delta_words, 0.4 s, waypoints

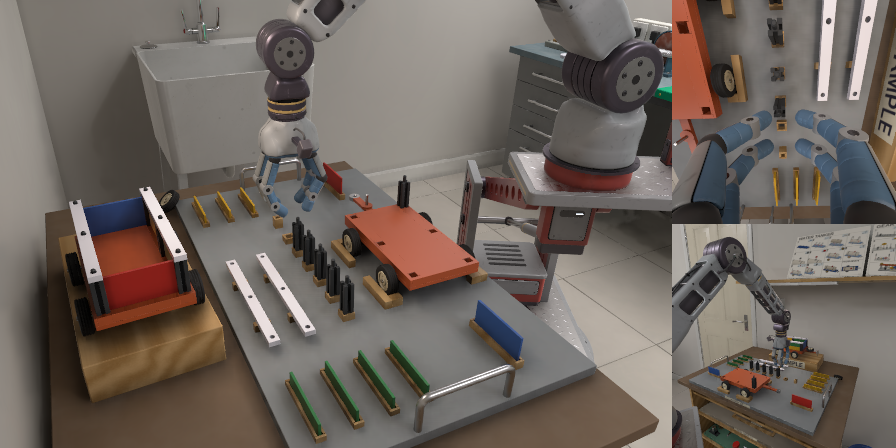R -73 430 854, 1 100 0, -91 1 -41, 25, tips 18 -20 146, 18 20 147, -18 20 146, -18 -20 147. Base. Camera 546, 0 48 87, 100 -1 0

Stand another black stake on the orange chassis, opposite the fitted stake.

R right 2 down 23 away 3 ccw 1 open 1t500500500i500501500m500500500r500500500 B500500500
